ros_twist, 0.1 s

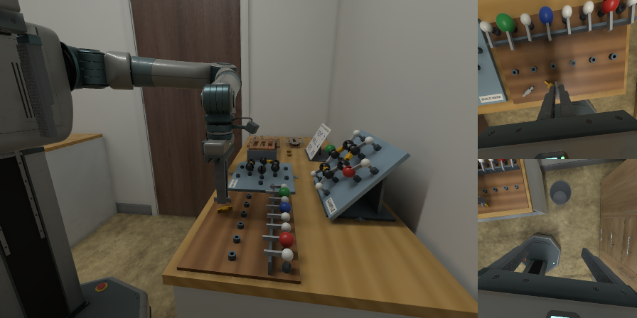R 453 -173 288, 0 0 -100, 0 -100 0, 128. L 552 213 55, 0 0 -100, 25 -97 0, 11. Base. Camera 834 -285 337, -40 87 -29, 91 42 -2

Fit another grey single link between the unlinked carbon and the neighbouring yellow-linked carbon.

right_twist: {linear: {x: 0.000, y: 0.000, z: 0.000}, angular: {x: 0.00, y: 0.00, z: 0.00}}
right_gripper: {position: 0.128}
left_twist: {linear: {x: -0.013, y: 0.221, z: 0.042}, angular: {x: 0.01, y: -0.03, z: -0.34}}
left_gripper: {position: 0.008}
cmd_vel: {linear: {x: 0.000, y: 0.000}, angular: {z: 0.00}}
